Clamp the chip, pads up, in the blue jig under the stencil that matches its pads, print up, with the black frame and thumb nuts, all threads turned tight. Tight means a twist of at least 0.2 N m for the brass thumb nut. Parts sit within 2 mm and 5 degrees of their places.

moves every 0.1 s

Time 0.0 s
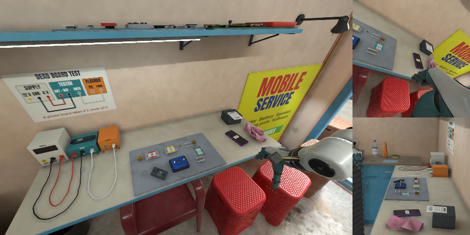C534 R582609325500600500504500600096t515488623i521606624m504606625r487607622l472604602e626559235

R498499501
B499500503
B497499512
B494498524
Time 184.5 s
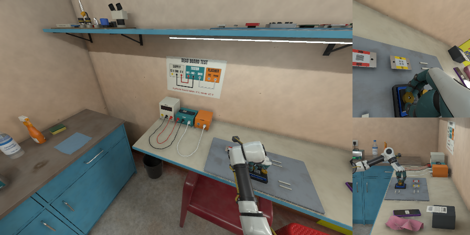C534 R597650356500600500588500548016t511533623i524565625m506564624r490543556l478542551e558628270

R499499500500501500500
hold
Rt513525490
R499499500500501500500
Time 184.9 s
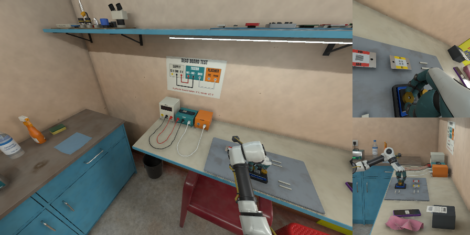C534 R597650356500600500588500548016t512533623i524565625m506564624r490543556l478542551e558628271

R499499500500506500500
R499499501500511500500
R499499501500509500500
Rt514525489i497486495m500490496
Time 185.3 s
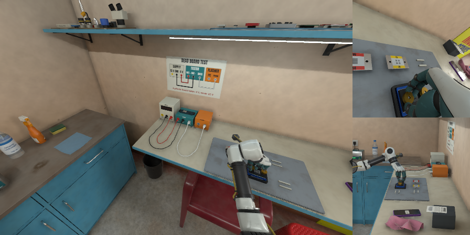C534 R598650356500600500592500538016t512533623i524565625m506564624r490543556l478542551e556627273

hold
hold
R499499501500505500500
R498499502500509500500
R499499502500507500500
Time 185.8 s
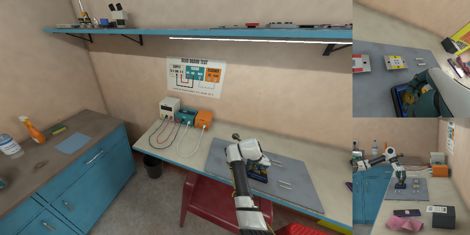C534 R597650357500600500595500533016t519533623i524564624m506564624r490543556l478542551e555626274

hold
Rt506525489
Rt498521492i498489496m500489495
R499498499500501500500t497516495i499492498m500492497
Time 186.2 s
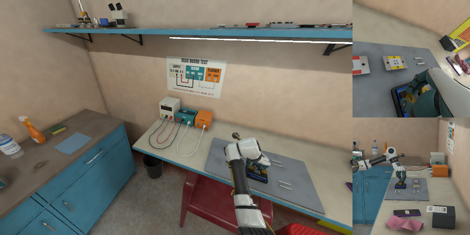C535 R597650357500600500595500530013t525535622i523563624m505564624r490543556l478542551e555626274

Rt499505498i500497499m500497499
Rt501499499i500501500m500501500
Rt501498499i500503500m500503500
Rt501496500i500505500m500505500
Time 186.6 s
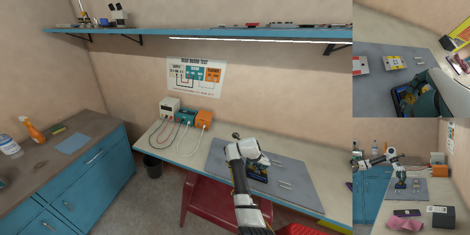C535 R597650357500600500595500530017t525532622i524565624m505565624r490543556l478542551e555626275

Rt495489502i500510501m501509501r500498503l501498502
Rt492488502i500508501m501507501r500499503l501497503
Ri500504501m501504501r500498506l500499504
Rt495496500r500499504l500499503
